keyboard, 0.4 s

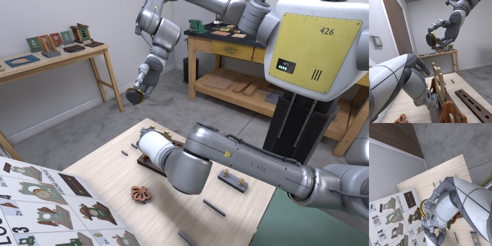R -167 291 531, -29 27 -92, -31 88 36, 37, tips 12 10 134, 22 44 123, 8 82 140, -11 47 122. L -97 418 429, -12 76 64, 78 47 -41, 39, tips 13 -12 128, 17 -89 130, 7 -47 80, -11 -44 71. Base. Camera 539, -1 61 79, 100 2 0

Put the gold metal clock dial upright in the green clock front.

R> d64 f37 s27 k12 e6 l3 x15
